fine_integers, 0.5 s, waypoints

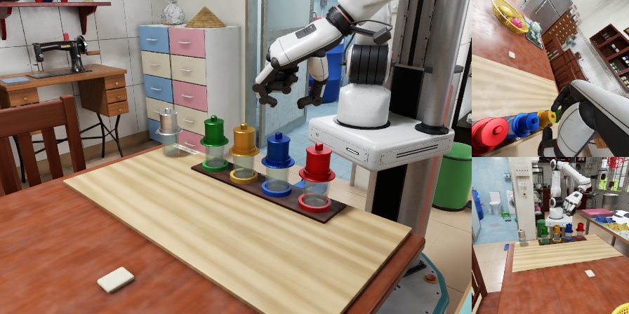R 449 158 974, -4 -29 -96, 93 -37 7, 25, tips 24 34 155, 24 99 156, 9 62 105, -14 57 93, -30 56 85. Camera 902 832 1189, -41 -83 -38, -90 44 -1
44879,15819,97376,24129,16217,-2866,2513,2396,3410,15466,2374,9901,15623,889,6206,10548,-1437,5729,9338,-3045,5551,8459

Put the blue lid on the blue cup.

42627,16644,100386,24114,16211,-3009,2650,2302,3308,15469,2372,9968,15620,899,6193,10516,-1442,5713,9325,-3027,5560,8387
